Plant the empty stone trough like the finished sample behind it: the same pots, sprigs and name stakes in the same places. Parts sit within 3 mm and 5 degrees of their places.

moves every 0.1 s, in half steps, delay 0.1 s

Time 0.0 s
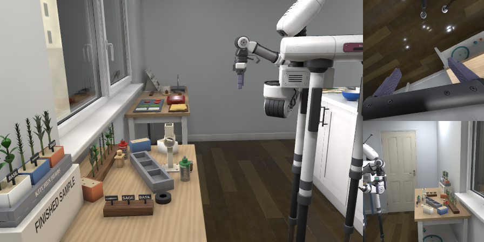C515 R579552652500600500473500404110e659537652

hold
R500494500
R500482500e500482500
R500464500e500464500
R500450500e500452500
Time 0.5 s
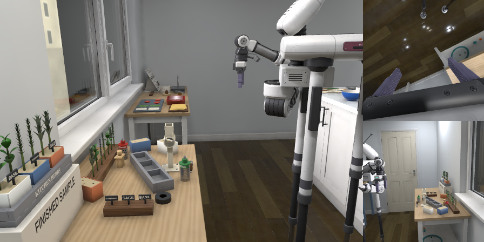C515 R579550652500600500473500404110e659536652

R500446500e498450500
R500450500e498452500
R500454500e500456500
R500464500e502462500
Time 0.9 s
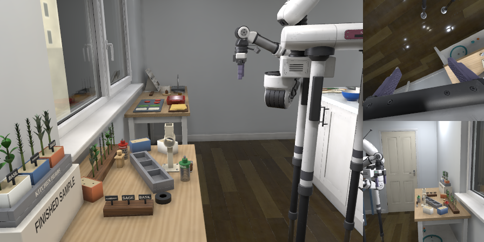C515 R579539652500600500473500404110e658525652

R500478500e504472500
hold
hold
hold
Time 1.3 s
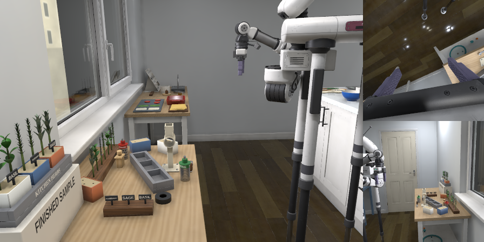C515 R579535652500600500473500404110e659520652

hold
hold
B503502501
B509509505
B518517510
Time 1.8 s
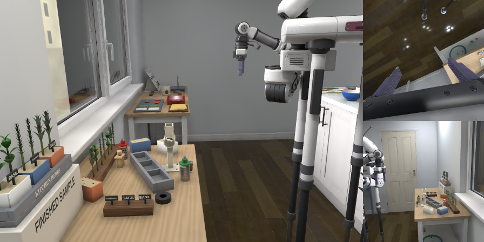C515 R579535652500600500473500404110e658520652

B527526515
B535532518
B540537520
B542539521
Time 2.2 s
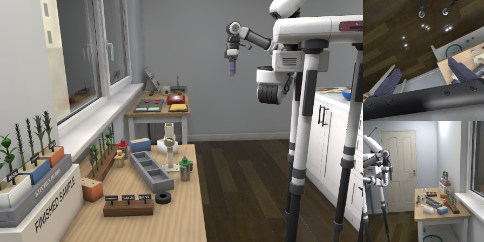C515 R563535642499600500477500403110e643520645

B541539522
B539537521
B534533518
B527526514
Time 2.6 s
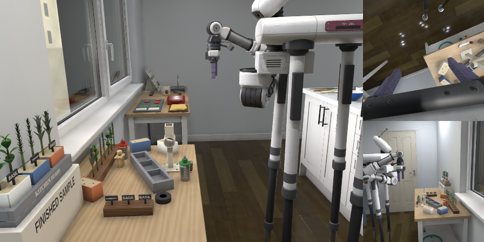C515 R537535624500600500483500401110e617520632

B519518510
B510509506
hold
R502500502
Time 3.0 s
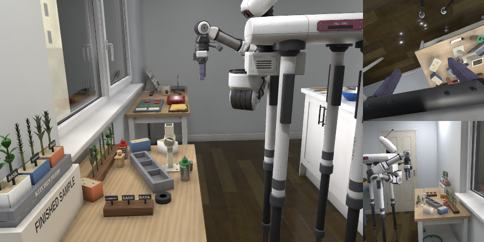C515 R524535614500600500486500401110e604520625

hold
hold
hold
hold
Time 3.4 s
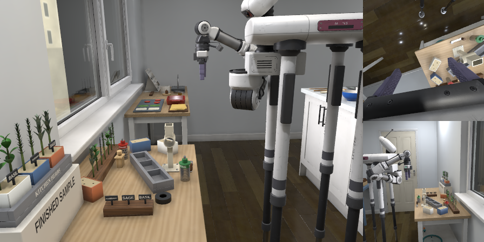C515 R525535614500600500486500401110e604520625

hold
R492512498500496500500e506490494
R480528497500488500500e506480490
R462554496500478500500e498476492
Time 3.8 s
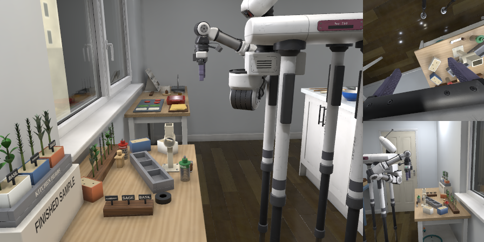C515 R524537614500600500488500401110e604519625

R446576494500470500500e476498511
R434596491500462500500e457514526
R428604491500458500500e449512528
R428606491500456500500e441518531
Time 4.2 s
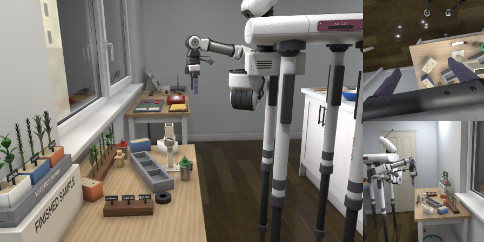C515 R512554613500600500512500401110e600518626

R427606489500456502500e432542537
R425606489500456502500e426552537
R423606489500456502500e421556534
R423606489500456502500e419556528
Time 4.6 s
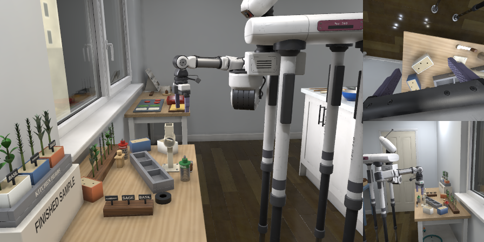C515 R497576611500600500542500409110e586525634

R425604489500458502500e421558522
R434596491500462500500e429552515
R444584491500468500500e438560511
R464560494502480502500e460556506
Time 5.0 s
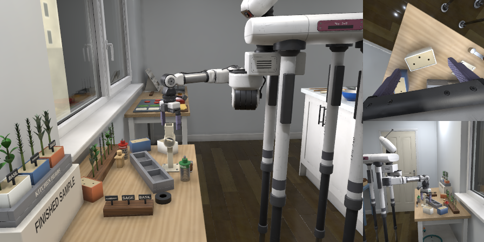C515 R482597609501600499566499425110e569536638

R482538497502492502500e482536503
R494518500e494510500
hold
hold
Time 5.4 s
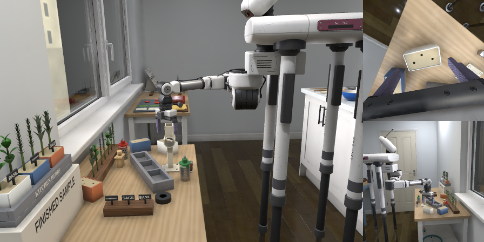C515 R478604608500600500571500429110e563543639

hold
hold
hold
R500526502500498500500
R502550504
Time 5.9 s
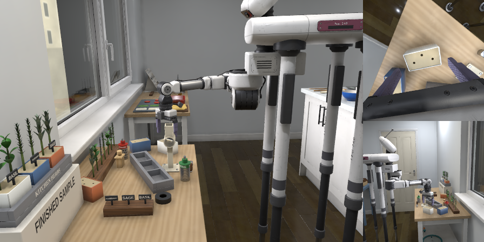C515 R478604608500600500571500429110e564543639

R502560504
R502554502
R500544500
R500530500
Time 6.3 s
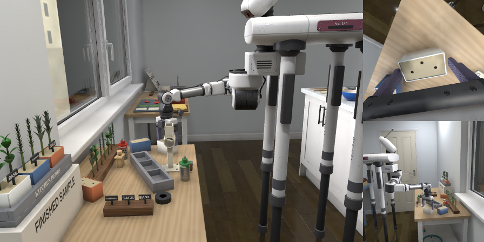C515 R479616609500600500571500430110e564550639

R500516500
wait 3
R500500500500500500460
R500500500500500500460
R500500500500500500460
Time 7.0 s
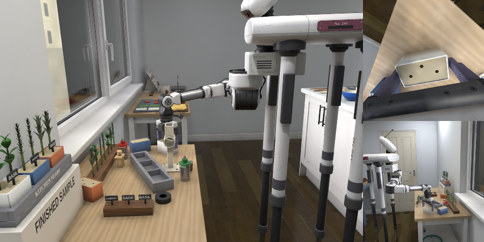C515 R479619609500600500571500430110e564552639

hold
R500500500500500500460
R500500500500500500490
R500500500500500500490
R500500500500500500490
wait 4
R500488500e498486500
